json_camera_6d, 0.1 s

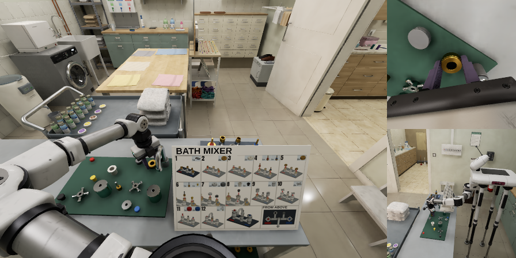R -190 157 689, 9 81 58, 73 -45 52, 39. Base. Camera 1461, 0 -75 -66
{"arm": {"position": [-0.190, 0.157, 0.689], "rotation": [-0.680, -0.374, 0.631, 0.727, -0.453, 0.515], "gripper": 0.039}, "base": [0.000, 0.000, 0.000]}

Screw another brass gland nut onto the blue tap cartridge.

{"arm": {"position": [-0.190, 0.152, 0.684], "rotation": [-0.680, -0.374, 0.631, 0.727, -0.453, 0.516], "gripper": 0.034}, "base": [0.000, 0.000, 0.000]}
